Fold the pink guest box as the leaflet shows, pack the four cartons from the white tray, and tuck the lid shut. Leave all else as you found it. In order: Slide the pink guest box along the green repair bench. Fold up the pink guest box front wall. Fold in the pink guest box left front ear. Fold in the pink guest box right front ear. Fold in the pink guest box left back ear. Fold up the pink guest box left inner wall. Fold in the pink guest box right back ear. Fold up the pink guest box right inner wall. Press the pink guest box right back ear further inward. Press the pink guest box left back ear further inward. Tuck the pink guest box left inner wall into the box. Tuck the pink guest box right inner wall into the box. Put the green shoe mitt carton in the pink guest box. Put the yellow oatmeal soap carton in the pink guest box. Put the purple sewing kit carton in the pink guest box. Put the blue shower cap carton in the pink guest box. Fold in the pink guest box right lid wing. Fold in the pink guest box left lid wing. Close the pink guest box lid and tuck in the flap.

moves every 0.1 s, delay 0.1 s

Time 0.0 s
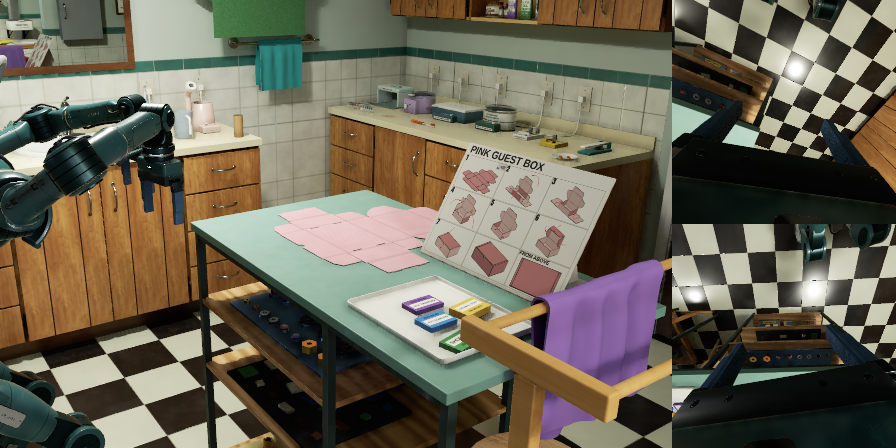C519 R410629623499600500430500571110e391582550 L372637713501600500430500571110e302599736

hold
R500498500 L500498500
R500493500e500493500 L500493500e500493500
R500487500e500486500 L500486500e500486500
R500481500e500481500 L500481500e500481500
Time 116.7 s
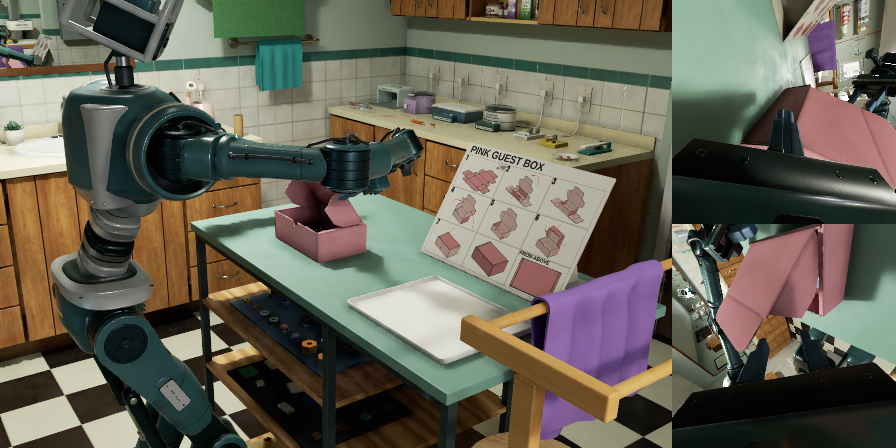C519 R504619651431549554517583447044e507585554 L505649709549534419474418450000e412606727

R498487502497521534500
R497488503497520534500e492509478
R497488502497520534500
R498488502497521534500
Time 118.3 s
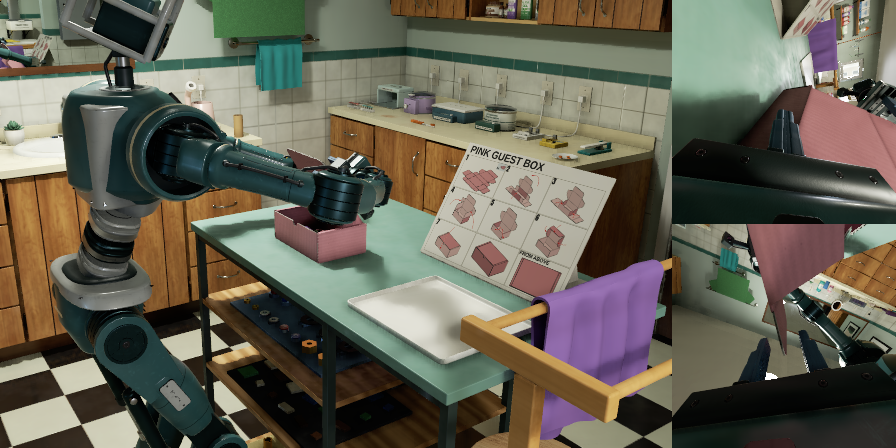C519 R495611663447500585430556456036e504593545 L506651704549534420474418449000e411607728

R500500500
hold
hold
hold
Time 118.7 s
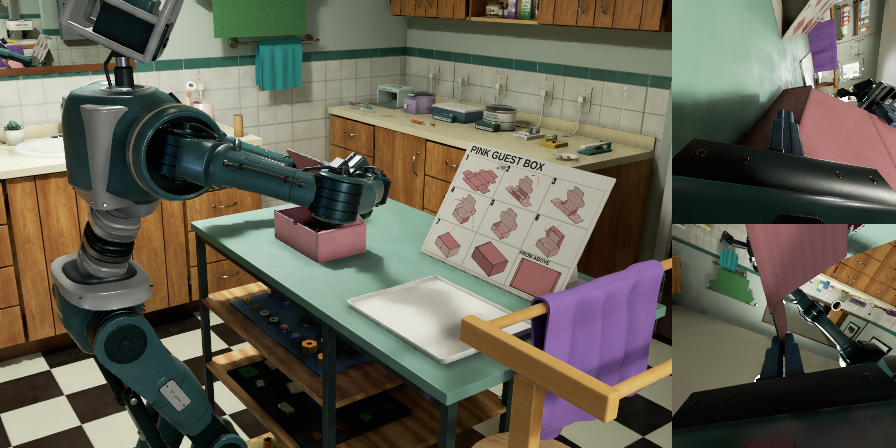C519 R495611663447500585430556456003e504594546 L506651704549534420474418449000e411607728

hold
R500501500501500498500
R498504498507500490500
R495507496513500480500
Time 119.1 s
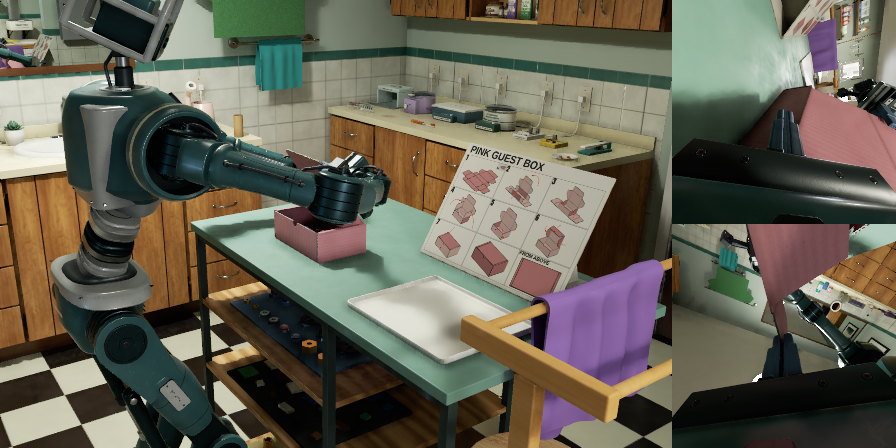C519 R495611663446500584432559457002e504594546 L506651704549534420474418449000e411607728

R493511495518501472500
R493514495521501467500e495512494
R495517497523501463500
R497518498525501461500
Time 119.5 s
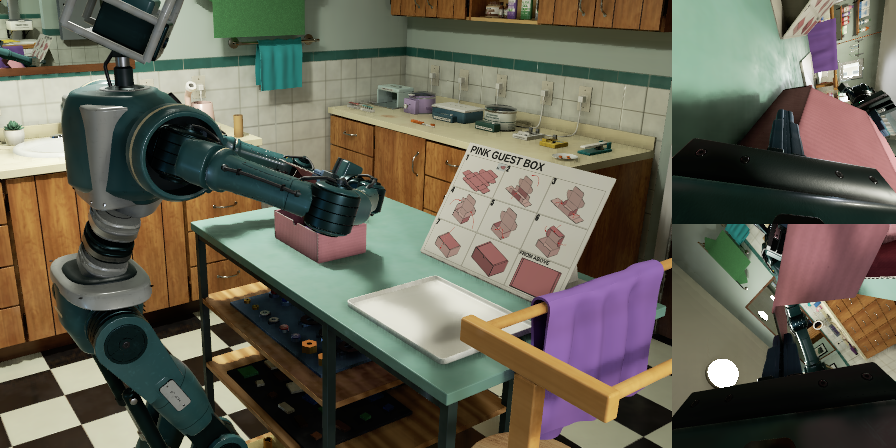C519 R491616661446500584464591478002e502598544 L506651704549534420474418449000e411607728

R500519500525501460500
R502520501525501460500
R504517503523501464500
R505515503520502469500
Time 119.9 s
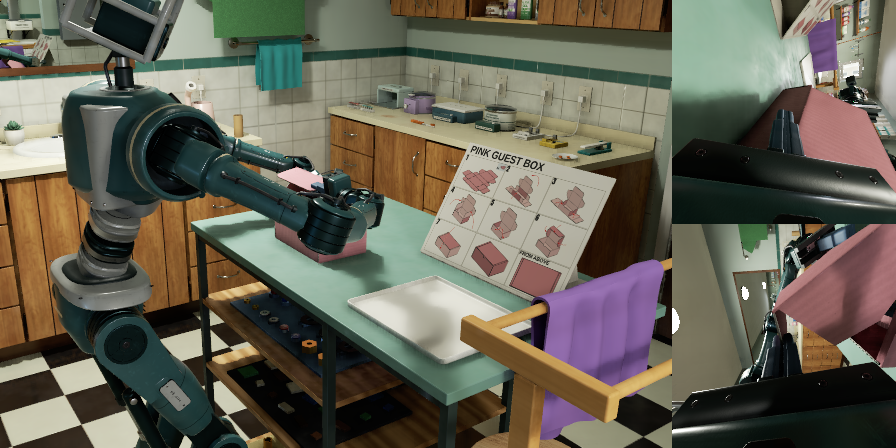C519 R491623660446499584520597514002e500606544 L506651704549534420474418449000e411607728

R505511503515502476500
R504506502509502485500
R501498501498501503500e502495499
R497491499488501519500
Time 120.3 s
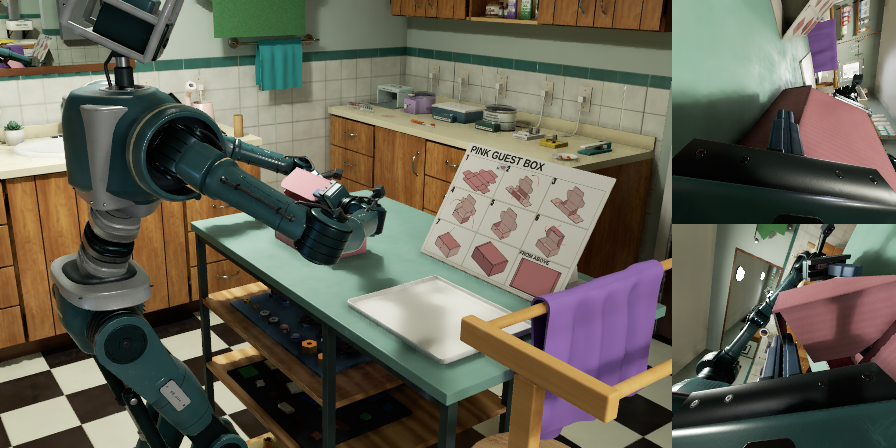C519 R492627661446500584543586528002e499611545 L506651704549534420474418449000e411607728

R496487498481501529500
R496485497479501533500
R498487499482500529500
R500490500487500522522
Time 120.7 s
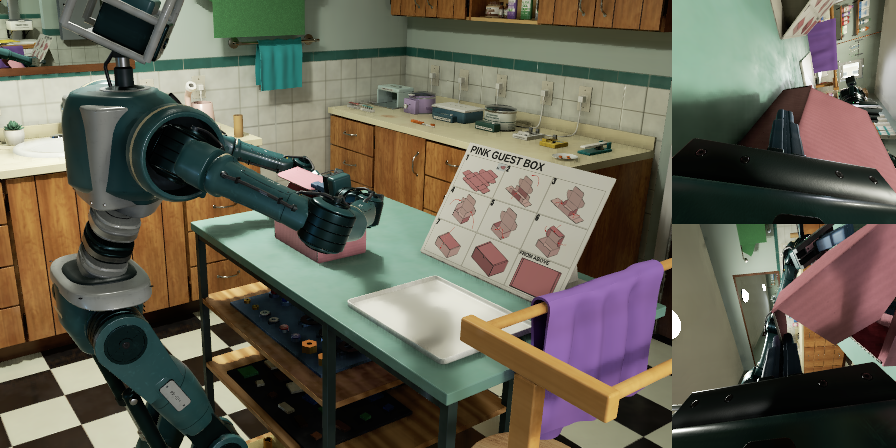C519 R491621660447500585507600504002e500606543 L506651704549534420474418449000e411607728

R501495500492500512500
R500498500
hold
R501500498
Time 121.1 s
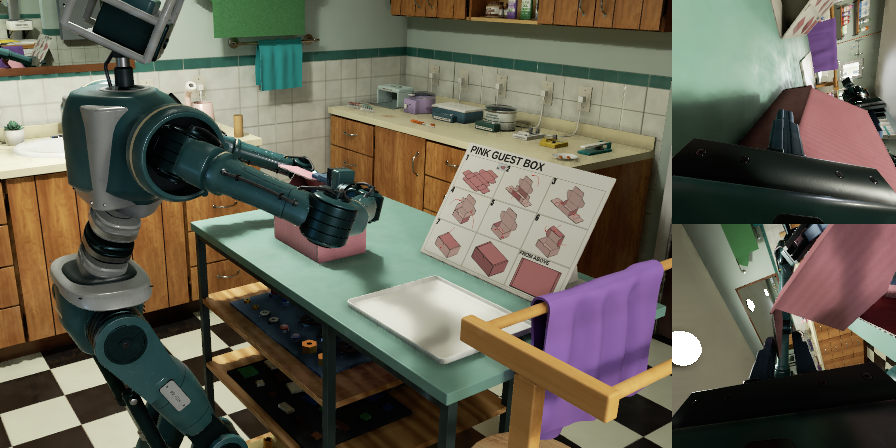C519 R491619660447500585491599494024e501603543 L506651704549534420474418449000e411607728

R508499487500500499500
R515496477500497495500
R514488482497489482500
R508480495494480469534e515467518
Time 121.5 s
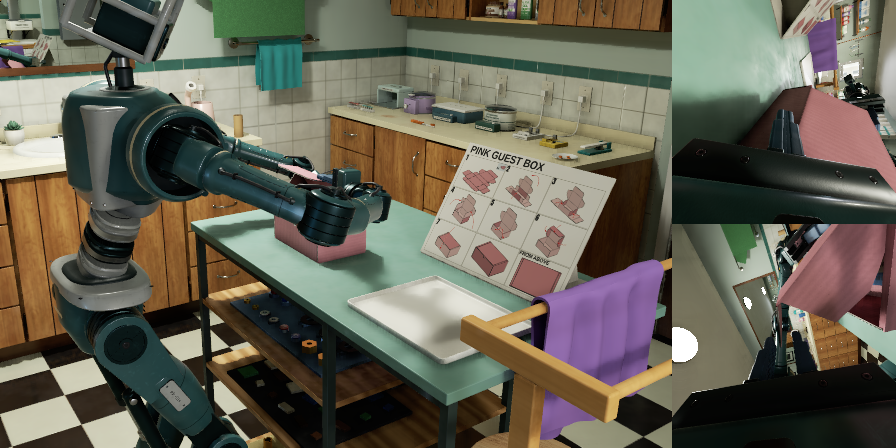C519 R496617653441508581503600493024e501599540 L506651704549534420474418449000e411607728

R502477507493476462500
R498479514493476462500
R494487519492476462500
R491495524492476461500
